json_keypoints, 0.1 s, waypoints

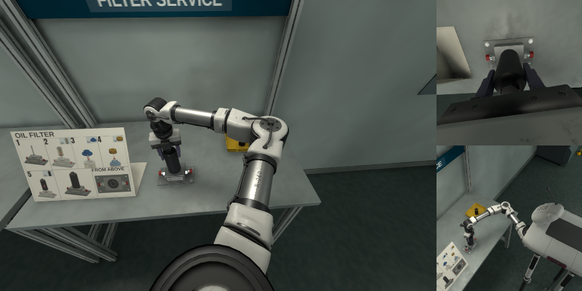R 734 153 143, 0 0 -100, 15 -99 0, 58. Base. Head -5 44. Camera 252 -7 660, 71 -6 -70, -9 -100 0
{"arm": {"points": [734.1, 153.0, 263.4, 728.1, 191.3, 143.4, 740.1, 114.7, 143.4]}, "base": [0.0, 0.0, 0.000], "head": [-0.088, 0.775]}

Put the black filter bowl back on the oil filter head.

{"arm": {"points": [731.8, 153.1, 262.7, 743.4, 183.8, 142.4, 719.5, 120.4, 143.0]}, "base": [-0.4, -0.1, 0.000], "head": [-0.086, 0.774]}
